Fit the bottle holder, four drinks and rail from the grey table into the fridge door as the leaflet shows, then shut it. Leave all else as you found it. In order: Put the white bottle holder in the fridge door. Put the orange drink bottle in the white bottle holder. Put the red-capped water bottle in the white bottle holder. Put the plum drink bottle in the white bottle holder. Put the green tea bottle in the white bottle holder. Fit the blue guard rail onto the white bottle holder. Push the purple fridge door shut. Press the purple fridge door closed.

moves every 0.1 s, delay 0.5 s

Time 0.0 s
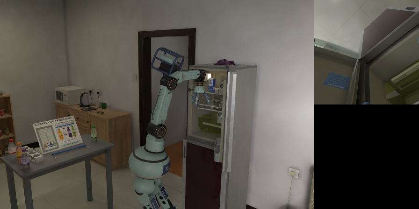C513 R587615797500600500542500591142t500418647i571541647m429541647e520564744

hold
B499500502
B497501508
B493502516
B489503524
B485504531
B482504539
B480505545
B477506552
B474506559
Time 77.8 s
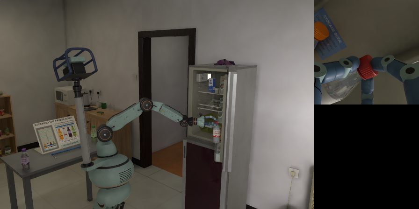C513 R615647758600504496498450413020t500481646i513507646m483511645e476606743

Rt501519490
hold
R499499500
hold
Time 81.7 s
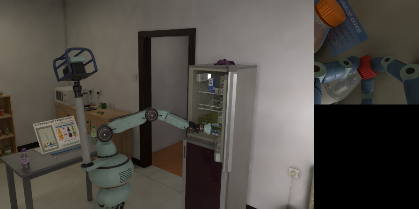C513 R628662755600508497501453412020t500481645i513508646m483511645e486625740

Rt502519490
Rt502519490
Rt501513494i482491490m517491491
Rt500503499i496498498m504498498
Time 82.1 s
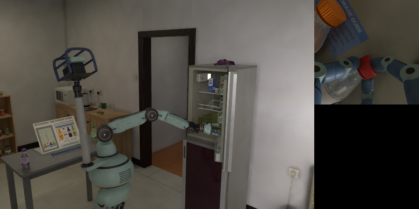C513 R628662755600508497501453412020t500481645i513508646m483511646e486626740

Rt500498500i501501500m499501500
Rt500497500i503502500m497502500
Rt500494500i508504500m495503500
Rt500491500i512507499m493504500
Rt500490501i509505500m494502501
R500501499t500494500m497500500
R498501500t500500501m500499500
R491499500t500503500
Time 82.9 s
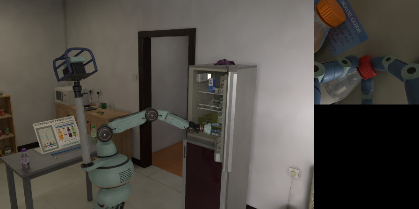C513 R628662755600508497501453412025t500478646i514509647m481512646e486626740

R484497501
R476495501
R470494501
R465491502
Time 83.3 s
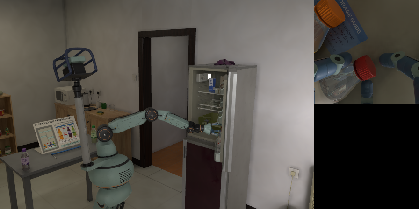C513 R628662755600508497501453412043t500468646i524514646m475515646e486626740

R464490502
R468490502
R474491501
R481494501
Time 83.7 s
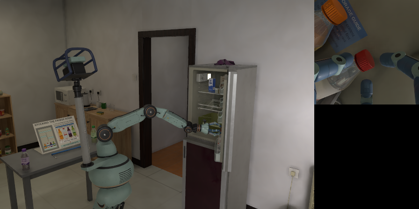C513 R621661755600508497501453412041t500471646i524514646m475514646e482617741

R487496501
hold
R499499500
hold
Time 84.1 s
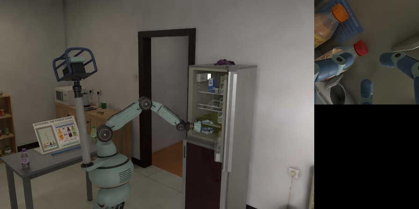C513 R606657756600508497501453412041t500471646i524514646m475514646e473603743

hold
R493503507498498501500t500491500i508504500m492505500
R486507516497496501500
R479510524496494501500
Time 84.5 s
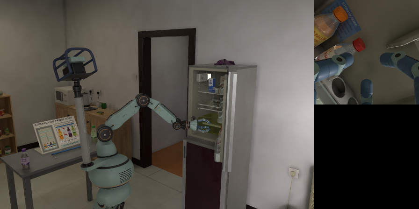C513 R600655756600508497501453412041t500471646i524514646m475514646e469598743

R473514530495492501500
R466516536495489501500
R461518540494487501500
R457518541494486501500
R454518541495486502500
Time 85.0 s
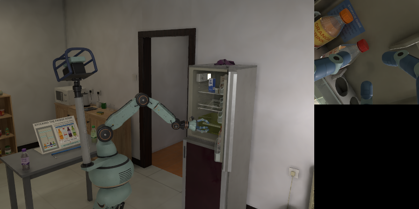C513 R597656759600509499504451413053t500465647i529517647m471517646e468597744

R452518540495485502500
R452517539495484501500
R452516538496484501500
R450515537496484502500
